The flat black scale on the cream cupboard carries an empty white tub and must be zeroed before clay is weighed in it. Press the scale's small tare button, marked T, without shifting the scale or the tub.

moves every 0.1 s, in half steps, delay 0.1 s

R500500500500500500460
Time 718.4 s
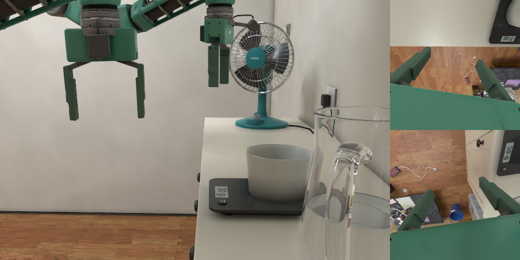C511 R462528408502600503600498507104e371482432 L515519476500600500472500404104e435477522

R516506497499506496460
R541514491501514492460
R569522484500522487500
R586528477500528483460
R593532475500530481460
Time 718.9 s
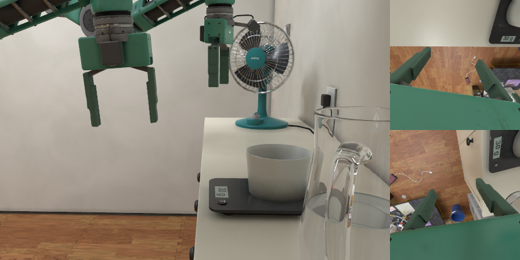C511 R477534405512599502599488490077e378486430 L515519476500600500472500404104e435477522

R594534474501530479460
R594536474498530480460
R594540474498528480460
R590546479500526483460
R582554482499524485460
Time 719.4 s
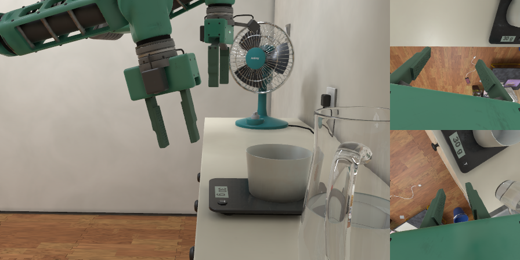C511 R499543399526596497591474468036e392490426 L515519476500600500472500404104e435477522

R570556488498520487464
R554554498500514489500
R535544504501510492500
R517530506
R507518505499502497500
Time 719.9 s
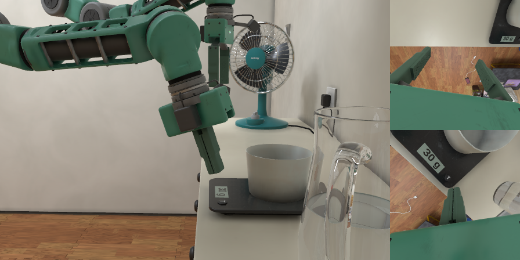C511 R512555398533594494584468457000e399492424 L515519476500600500472500404104e435477522

hold
hold
R500502500
hold
hold
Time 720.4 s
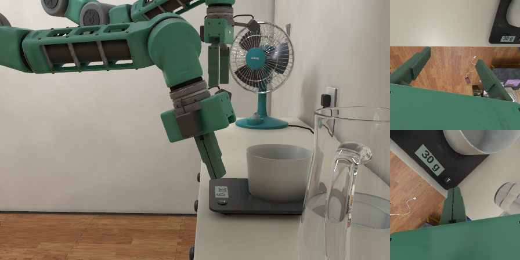C511 R512556398533594493584467457000e399492424 L515519476500600500472500404104e435477522

hold
R511520510
R521540518
R521548518
R514544509
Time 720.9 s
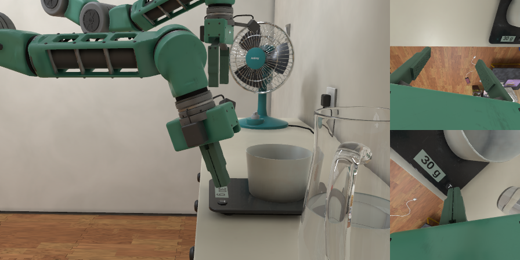C511 R515563401533594493584467457000e402493424 L515519476500600500472500404104e435477522

R505538504
R501528503
R500516500
hold
hold
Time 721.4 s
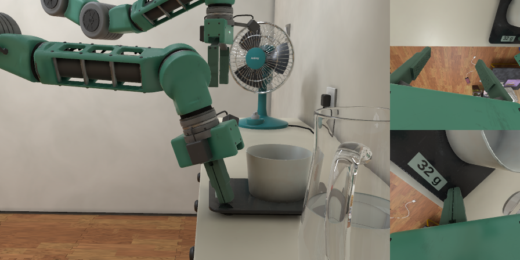C511 R516568401533594493584467457000e403493424 L515519476500600500472500404104e435477522

R495476502500500500540
R489442502500500500540
R477414505501500498540
R466404505502500501540
R457402508500500500540
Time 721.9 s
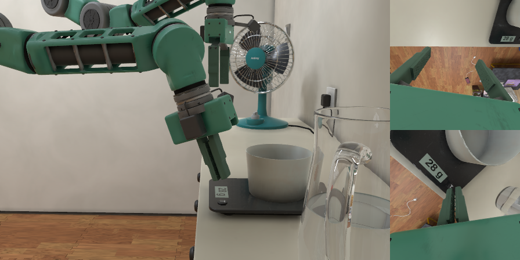C511 R511553402534594493584467457013e397492425 L515519476500600500472500404104e435477522

R450406510500500500540e454492509
R447420511502500501540e457494508
R451432508501500503540
R461448508499500502540
R473464505500500500540
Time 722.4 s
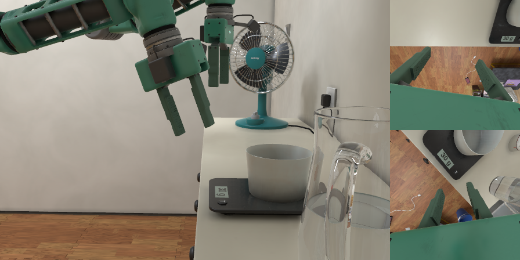C511 R499533405534594493584467457058e386489427 L515519476500600500472500404104e435477522

R486482504500500500540
R496494501500500500537
hold
hold
hold
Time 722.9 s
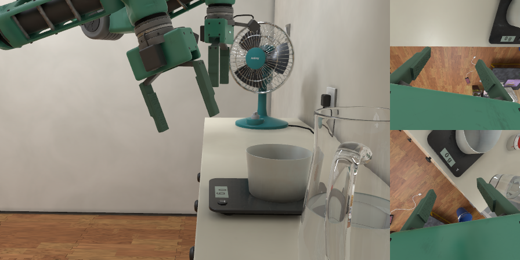C511 R498530405534594493584467457103e385489427 L515519476500600500472500404104e435477522

hold
hold
hold
hold
hold
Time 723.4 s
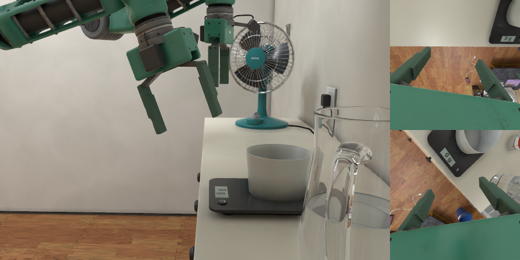C511 R498530405534594493584467457104e385489427 L515519476500600500472500404104e435477522

hold
hold
hold
hold
hold
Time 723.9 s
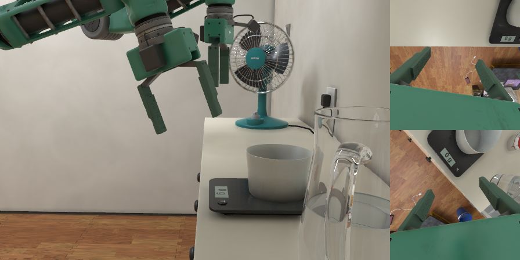C511 R498530405534594493584467457104e385489427 L515519476500600500472500404104e435477522

done
